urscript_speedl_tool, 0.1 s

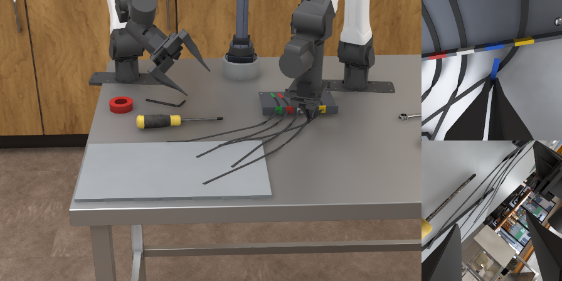R -43 673 1514, 70 47 -53, 69 -63 35, 75. L 224 736 1457, 0 100 0, 94 0 -34, 6. Camera 754, 0 48 88, 100 1 0

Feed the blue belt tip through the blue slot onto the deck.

speedl(in_tool([0.000, 0.000, 0.000, 0.00, 0.00, 0.00]), a=5) # right
rq_move(0) # right
speedl(in_tool([0.013, -0.006, 0.001, 0.00, 0.00, 0.00]), a=5) # left
rq_move(241) # left
